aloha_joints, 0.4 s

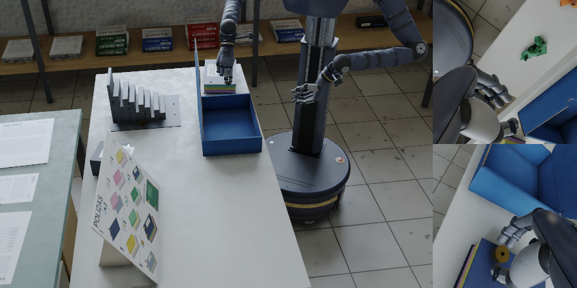R joints -40 35 6 130 29 -51 0, 302 -289 869, -1 -1 -100, 95 30 -1, 32, tips 15 24 124, 23 70 125, 6 72 125, -10 40 66, -22 39 59. L joints 8 42 -47 118 49 -52 157, 389 41 916, 33 -92 -21, 7 -20 98, 24, tips 15 -28 124, 21 -66 125, 4 -66 125, -12 -67 122, -28 -69 109. Torso joints 821. Base. Camera 2092 494 2046, -71 -34 -62, -42 91 -2
[0.146, 0.732, -0.814, 2.066, 0.849, -0.911, 2.743, 0.25, 0.015, -0.028, 0.124, 0.021, -0.066, 0.125, 0.004, -0.066, 0.125, -0.012, -0.067, 0.122, -0.028, -0.069, 0.109, -0.696, 0.607, 0.097, 2.261, 0.514, -0.882, -0.002, 0.33, 0.015, 0.024, 0.124, 0.023, 0.070, 0.125, 0.006, 0.072, 0.125, -0.010, 0.040, 0.066, -0.022, 0.039, 0.059, 0.821, 0.000, 0.000, 0.000]

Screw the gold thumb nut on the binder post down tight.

[0.145, 0.732, -0.814, 2.066, 0.847, -0.911, 2.743, 0.25, 0.015, -0.027, 0.124, 0.021, -0.066, 0.125, 0.004, -0.066, 0.125, -0.012, -0.067, 0.122, -0.028, -0.069, 0.109, -0.507, 1.074, -0.109, 2.059, 1.358, -0.789, -0.905, 0.35, 0.015, 0.023, 0.125, 0.024, 0.070, 0.125, 0.006, 0.071, 0.126, -0.010, 0.040, 0.066, -0.021, 0.039, 0.060, 0.822, 0.000, 0.000, 0.000]
